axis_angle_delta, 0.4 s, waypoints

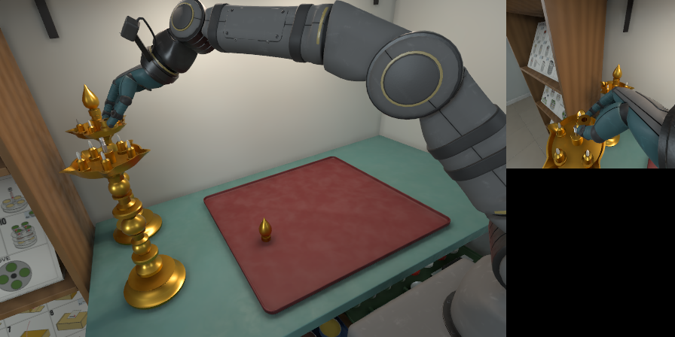R 510 435 1254, -22 67 -71, 95 31 0, 9, tips 13 23 104, 13 52 106, 5 38 54. Base. Camera -20 394 1378, 82 -33 -47, -42 -90 -10

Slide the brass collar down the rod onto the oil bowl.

position: -0.7 1.9 -0.7; rotation: 0.91 -0.34 0.22 0.1; gripper: 0.0; thumb: 0.0 0.8 -0.2; index: 0.1 -0.8 -0.2; middle: 0.0 0.0 0.0
base: 0.0 0.0 0.0
